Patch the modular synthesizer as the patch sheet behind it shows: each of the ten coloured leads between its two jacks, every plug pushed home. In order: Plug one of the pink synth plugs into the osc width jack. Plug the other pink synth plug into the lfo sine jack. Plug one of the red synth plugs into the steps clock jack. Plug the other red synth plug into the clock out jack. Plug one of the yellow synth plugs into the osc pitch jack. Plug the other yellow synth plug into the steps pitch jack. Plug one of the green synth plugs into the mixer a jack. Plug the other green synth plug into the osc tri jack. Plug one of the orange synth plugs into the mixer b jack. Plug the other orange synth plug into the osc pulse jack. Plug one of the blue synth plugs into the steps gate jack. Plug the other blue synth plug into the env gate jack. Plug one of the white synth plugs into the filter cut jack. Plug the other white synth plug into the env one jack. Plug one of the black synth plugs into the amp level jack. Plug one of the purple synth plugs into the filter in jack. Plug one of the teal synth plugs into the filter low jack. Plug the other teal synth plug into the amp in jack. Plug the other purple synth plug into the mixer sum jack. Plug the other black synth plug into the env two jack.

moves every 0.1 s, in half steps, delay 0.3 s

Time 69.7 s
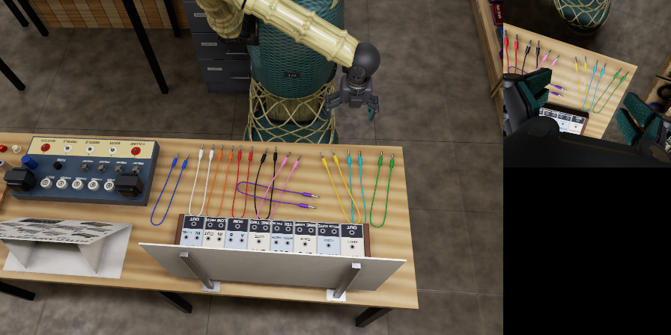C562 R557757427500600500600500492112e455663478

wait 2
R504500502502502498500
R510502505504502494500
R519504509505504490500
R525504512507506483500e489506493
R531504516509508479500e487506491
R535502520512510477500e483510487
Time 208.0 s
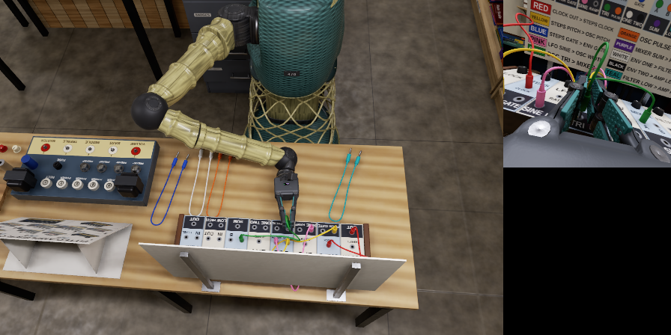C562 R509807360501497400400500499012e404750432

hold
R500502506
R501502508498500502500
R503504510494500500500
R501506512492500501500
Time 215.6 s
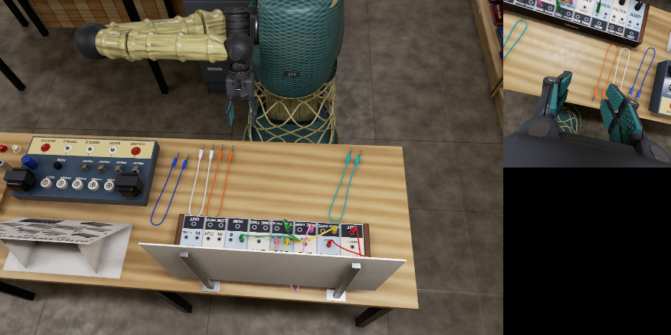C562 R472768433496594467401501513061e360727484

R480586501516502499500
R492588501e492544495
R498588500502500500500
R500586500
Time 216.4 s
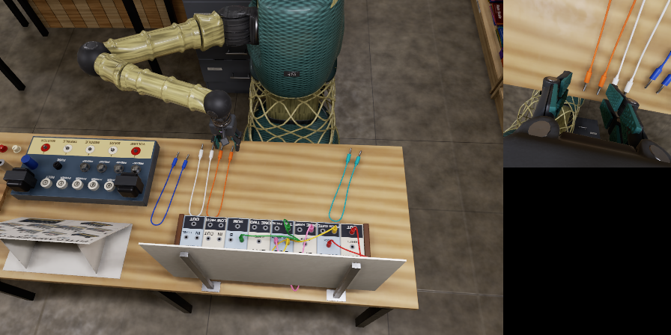C562 R458807435501600503401500517061e351749488

R500520500
hold
R502500500
hold
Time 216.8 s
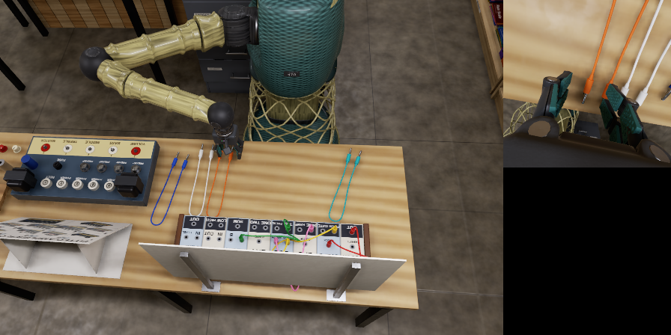C562 R458820434501600502401500517061e351754487

hold
R500500500500500500467
R500502496
R499504492
R497504492e500510498
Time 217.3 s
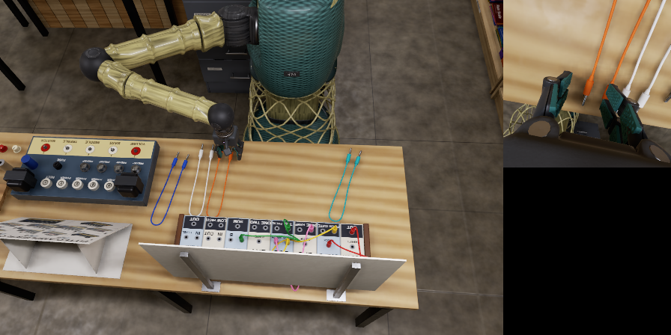C562 R458821434501600502401500517061e351754487

R497504492
R497506492
R497508490
R499508492
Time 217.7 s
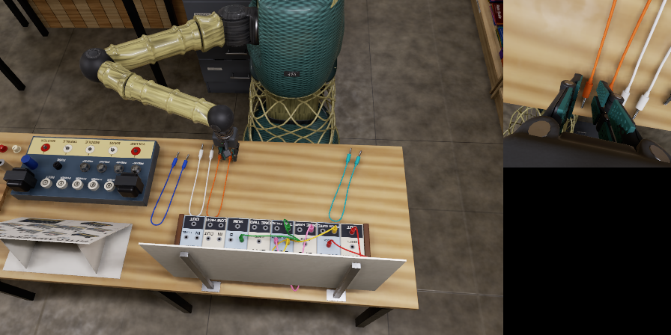C562 R458821433501600502401500517028e351755486

R500508494
R500508494
R500508494
R500510496
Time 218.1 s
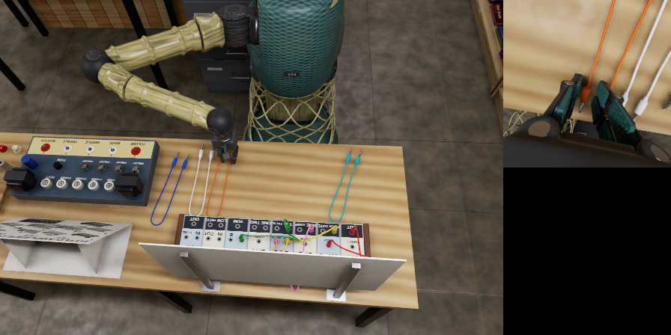C562 R457823431501600502401500517028e351756486

R500510500
R500510500
R500510500
R502512500
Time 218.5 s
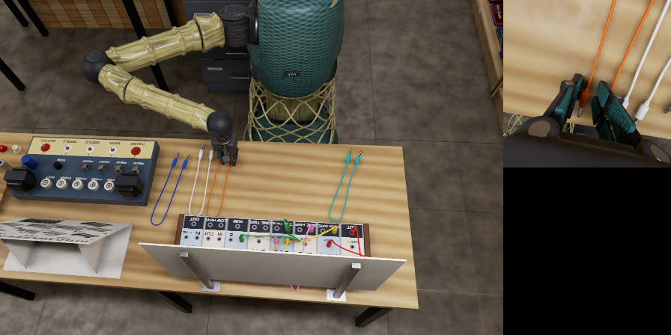C562 R457825430501600502401500517028e351756485

R502510502
R500500500
hold
hold
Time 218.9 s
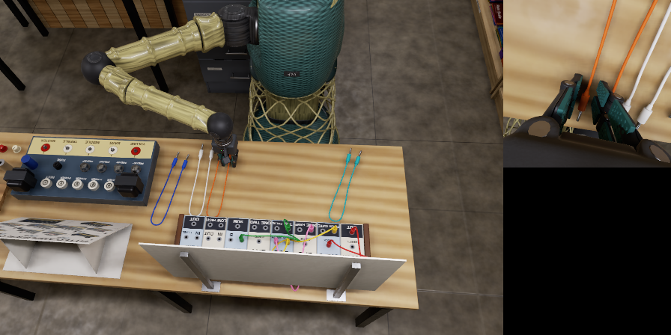C562 R457827430501600502401500517028e351757485

R502500502
hold
hold
R500500500500500500472
hold
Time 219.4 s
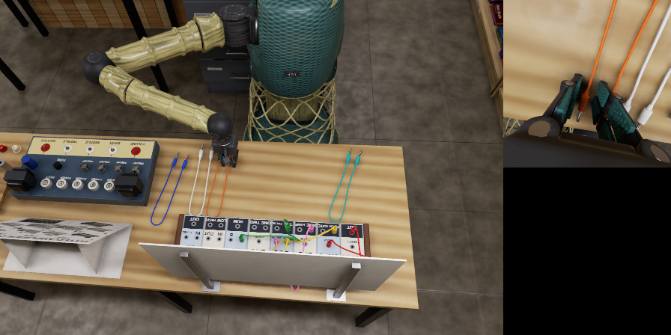C562 R457827430501600502401500517028e351757485

hold
hold
R502500502
hold
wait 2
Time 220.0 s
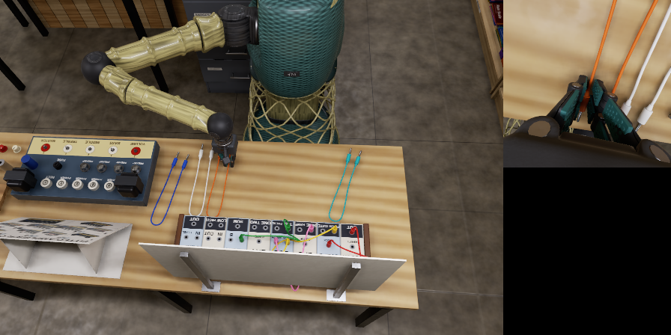C562 R457827430501600502401500517012e351757485

R500492500
R500482500500502502500
R502456500
R502428498
R504400494496498500500
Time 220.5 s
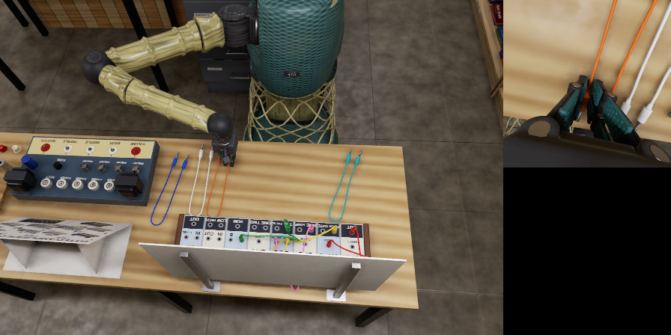C562 R457827430501600502401500517012e351757485

R505384484490498503500e506456504
R507386461478498504500e512458497
R510402437466496506500e512460493
R510432417454494507500e513472489
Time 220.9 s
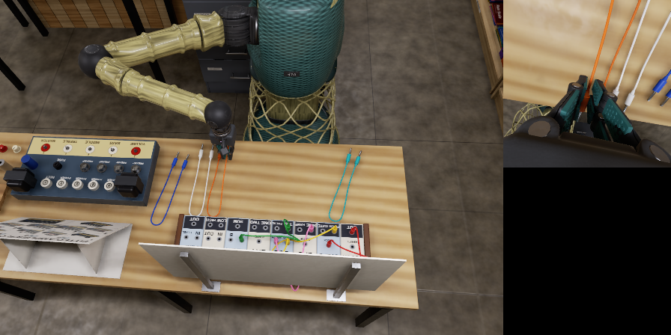C562 R457809429500600499401500517012e351750486

R513460405446494508500e511486485
R515482399440494508500e509500483
R515494397438494506500e509512481
R515498399438492506500e505522482
